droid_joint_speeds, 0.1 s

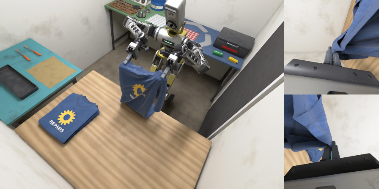R joints 122 16 -101 72 58 -59 -22, 671 -52 1194, 94 4 -34, 34 1 94, 5. L joints 100 30 -57 75 44 -73 -54, 673 204 1233, 94 -2 -34, -34 1 -94, 3. Torso joints 315. Base. Camera 1253 372 1841, -54 -26 -80, -53 84 8

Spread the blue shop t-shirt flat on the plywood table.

[0.06, 0.14, -0.02, 0.22, -0.05, -0.12, 0.07, 0.94, 0.00, -0.06, 0.01, 0.04, 0.02, -0.02, 0.02, 1.00, 0.000, 0.023, 0.000, 0.09]
